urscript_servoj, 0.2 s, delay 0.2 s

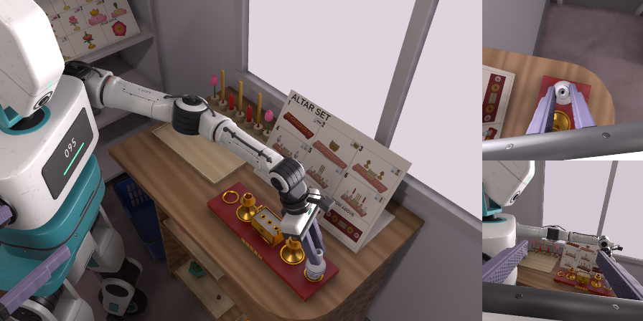R joints 2 48 72 132 -34 89 -8, 221 -259 481, 37 93 -7, 93 -38 -4, 128. L joints 83 -3 -79 33 70 -68 17, 712 15 129, 38 -14 -92, -32 -95 1, 25. Torso joints 395. Camera 629 -614 1089, -12 68 -72, 98 18 0
servoj([0.0337, 0.8343, 1.2611, 2.3016, -0.5960, 1.5500, -0.1311]) # right
rq_move(0) # right
servoj([1.4533, -0.0493, -1.3702, 0.5714, 1.2233, -1.1844, 0.3042]) # left
rq_move(205) # left
set_torso([0.395])

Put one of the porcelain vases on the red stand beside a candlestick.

servoj([1.4425, -0.0505, -1.3711, 0.5675, 1.2183, -1.1742, 0.3028]) # left
rq_move(215) # left
